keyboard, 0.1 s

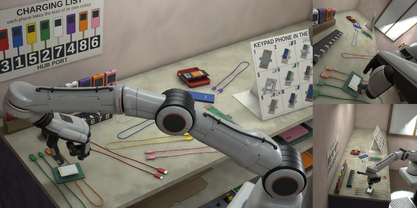R -175 1064 1225, 2 100 0, 92 -2 40, 24, tips 21 34 176, 22 98 178, 9 62 104, -14 57 93, -31 55 84. Camera 1139, 5 57 82, 100 -8 0

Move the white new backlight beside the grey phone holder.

> z5
